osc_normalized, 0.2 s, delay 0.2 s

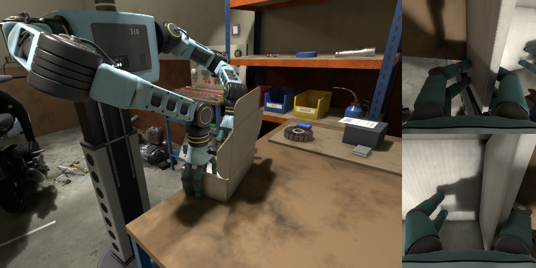R 401 -20 866, 0 0 -100, 11 -99 0, 83, tips 19 -51 131, 19 49 132, -19 48 131, -19 -50 131. L 372 188 876, 2 -32 -95, 9 -94 32, 3, tips 19 18 128, 19 -2 126, -19 -1 127, -19 18 129. Base. Camera 742 -449 1257, -56 73 -39, 80 59 -6

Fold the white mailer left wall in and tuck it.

[0.000, 0.000, 0.000, 0.000, 0.000, 0.000, -0.47, 0.000, 0.000, 0.000, 0.000, 0.000, 0.000, 0.000, 0.000, 0.000, 0.000, 0.000, 0.000, 0.005, -0.001, 0.000, 0.139, 0.012, 0.002, 1.00, 0.000, -0.006, -0.005, 0.000, 0.013, -0.013, 0.000, 0.005, -0.008, 0.000, -0.006, -0.005, 0.000, 0.000, 0.000]
